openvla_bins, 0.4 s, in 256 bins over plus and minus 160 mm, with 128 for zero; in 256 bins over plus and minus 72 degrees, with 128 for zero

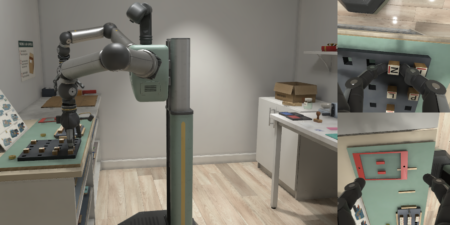R -630 -146 2120, 1 98 19, 99 -4 16, 100, tips 0 -59 145, 23 101 130, 0 58 147, -23 102 129. L -402 139 1437, 1 97 23, 15 23 -96, 17, tips 0 18 145, 23 -102 129, 0 -17 147, -23 -102 129. Base. Camera 454, 0 -98 -19

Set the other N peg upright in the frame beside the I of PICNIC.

128 128 128 128 128 128 202 128 128 128 128 128 128 128 128 128 128 128 128 126 98 130 128 134 129 0 128 118 123 128 133 131 128 143 121 128 132 132 128 128 128
